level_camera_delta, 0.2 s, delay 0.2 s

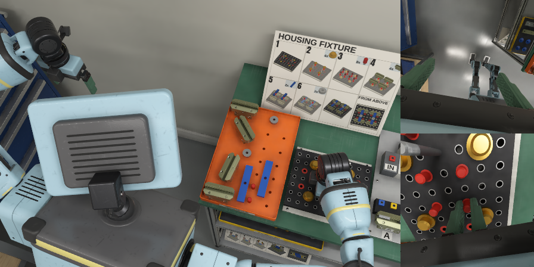R 282 1254 416, 0 100 1, -22 1 -98, 12. L -439 933 644, 0 100 0, 94 0 -35, 110. Base. Camera 1294, -7 89 45, 100 8 0

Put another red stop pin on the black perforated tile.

R500501500500500500515 L500500500 B500500500
